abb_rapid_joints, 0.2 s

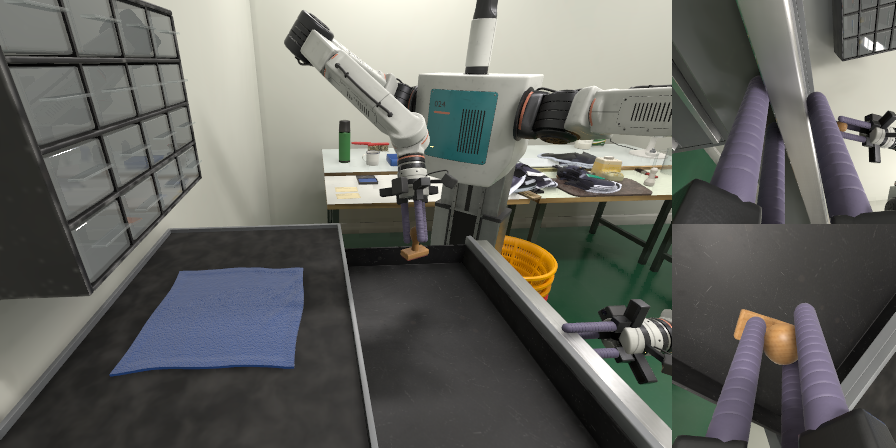R joints 124 19 57 128 58 46 -31, 471 85 1004, 34 38 -86, 57 64 51, 30. L joints 115 56 -18 102 110 -105 126, 483 404 909, 70 -71 0, 0 0 100, 37. Torso joints 782. Camera 1112 405 1370, -68 -60 -43, -66 75 0
T_ROB_R: MoveAbsJ [123.8,19.3,56.9,128.0,58.1,45.7,-31.0], vmax, fine, tool0;
T_ROB_R: g_MoveTo 29.6;
T_ROB_L: MoveAbsJ [115.4,55.8,-17.5,102.2,110.2,-105.1,125.6], vmax, fine, tool0;
T_ROB_L: g_MoveTo 36.9;
Set_torso [782.3];

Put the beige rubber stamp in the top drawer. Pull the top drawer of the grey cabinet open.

T_ROB_R: MoveAbsJ [123.8,19.4,56.8,127.9,58.3,45.7,-31.2], vmax, fine, tool0;
T_ROB_R: g_MoveTo 0.0;
T_ROB_L: MoveAbsJ [115.4,55.7,-17.6,102.0,110.4,-104.8,125.6], vmax, fine, tool0;
T_ROB_L: g_MoveTo 0.9;
